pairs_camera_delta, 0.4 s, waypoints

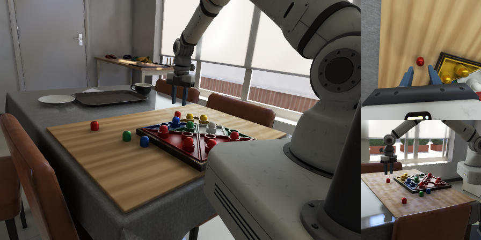R -7 -78 984, -9 95 31, 89 21 -40, 38. Camera 321, 9 -94 -32

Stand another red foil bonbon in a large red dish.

position x=-5 y=+44 z=+17 rotation rx=+0.4 ry=+0.1 rz=+0.2
